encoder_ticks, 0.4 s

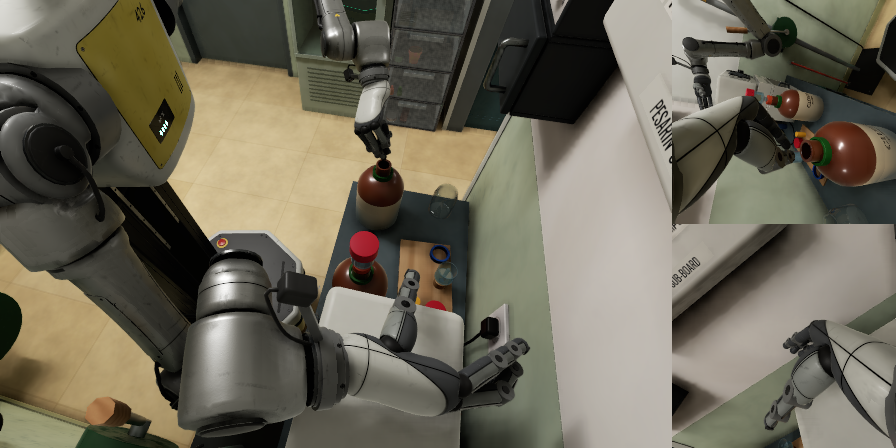R joints 14 24 26 143 38 -87 82, 555 -375 1128, 63 68 -37, 73 -69 -3, 104, tips 9 -10 133, 25 112 135, 7 113 135, -11 113 131. L joints 56 62 -71 130 76 -32 -52, 532 64 922, 48 -30 -82, 47 88 -5, 0, tips 17 -40 134, 18 -60 135, 7 -47 80, -10 -43 71. Torso joints 727. Base. Camera 429 -480 1474, -2 53 -85, 100 0 -2
2203,2322,2338,3672,2480,1053,2978,104,9,-10,133,25,112,135,7,113,135,-11,113,131,2689,2750,1238,3522,2907,1682,1454,0,17,-40,134,18,-60,135,7,-47,80,-10,-43,71,727,0,0,2048

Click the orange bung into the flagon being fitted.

2202,2322,2339,3672,2480,1053,2978,104,9,-10,133,25,112,135,7,113,135,-11,113,131,2674,2731,1226,3500,2891,1686,1443,0,17,-39,134,17,-61,135,7,-47,81,-11,-44,72,727,0,0,2048
